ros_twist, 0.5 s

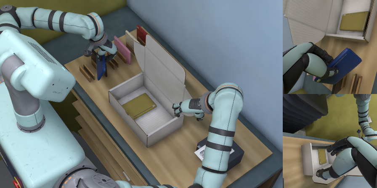R 447 -110 251, 20 19 -96, -62 78 2, 51, tips 13 8 105, 18 72 106, 3 71 105. L 396 311 166, -20 33 -92, -85 41 33, 7, tips 13 -28 105, 18 -48 106, 3 -48 106. Base. Camera -113 -625 1334, 36 49 -79, 81 -58 1

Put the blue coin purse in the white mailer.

right_twist: {linear: {x: 0.000, y: -0.001, z: 0.000}, angular: {x: 0.00, y: 0.00, z: 0.00}}
right_gripper: {position: 0.052}
right_thumb: {thumb_x: 0.000, thumb_y: 0.000, thumb_z: 0.000}
right_index: {index_x: 0.000, index_y: 0.000, index_z: 0.000}
right_middle: {middle_x: 0.000, middle_y: 0.000, middle_z: 0.000}
left_twist: {linear: {x: 0.035, y: -0.103, z: 0.005}, angular: {x: 0.33, y: 0.34, z: -0.56}}
left_gripper: {position: 0.000}
left_thumb: {thumb_x: 0.000, thumb_y: 0.000, thumb_z: 0.000}
left_index: {index_x: 0.000, index_y: 0.000, index_z: 0.000}
left_middle: {middle_x: 0.000, middle_y: 0.000, middle_z: 0.000}
cmd_vel: {linear: {x: 0.000, y: 0.000}, angular: {z: 0.000}}
